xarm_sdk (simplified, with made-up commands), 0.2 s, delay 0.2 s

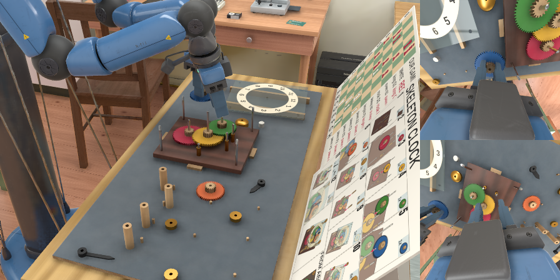R 548 -64 143, 19 16 -97, 51 -86 -4, 37. L 451 94 91, -1 0 -100, -34 -94 0, 19. Base. Camera 822 -965 685, -26 79 -56, 95 31 0
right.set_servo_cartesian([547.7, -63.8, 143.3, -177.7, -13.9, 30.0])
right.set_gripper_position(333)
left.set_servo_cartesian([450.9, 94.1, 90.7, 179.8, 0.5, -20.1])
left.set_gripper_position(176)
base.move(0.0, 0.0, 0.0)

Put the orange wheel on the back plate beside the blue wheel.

right.set_servo_cartesian([567.4, -163.6, 126.7, -177.5, -7.7, 21.5])
left.set_servo_cartesian([518.4, 26.4, 114.3, 179.7, 0.3, -20.1])
left.set_gripper_position(0)
base.move(-0.1, -0.1, 0.0)
